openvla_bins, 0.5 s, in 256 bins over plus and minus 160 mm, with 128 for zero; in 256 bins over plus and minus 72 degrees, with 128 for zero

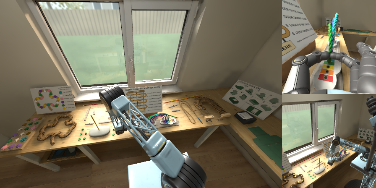R 61 283 959, 95 -15 27, 31 61 -73, 0, tips 0 -10 158, 30 94 176, 0 13 159, -30 94 176. Base. Camera 906, 0 -76 -65

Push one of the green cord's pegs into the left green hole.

128 133 133 128 128 128 0 128 122 133 128 135 125 128 137 135 128 134 125 128 128 128
